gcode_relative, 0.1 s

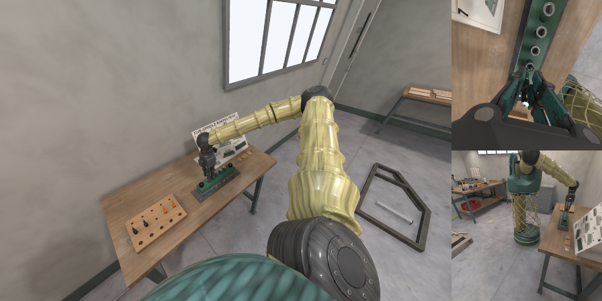R 611 -368 951, -1 0 -100, -100 -3 1, 16. Base. Camera 114 -57 1610, 57 -51 -64, -66 -75 0

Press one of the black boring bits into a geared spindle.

G91 G1 X-0.2 Y0.0 Z-3.9 A0.0 B0.0 C0.0 S0.0
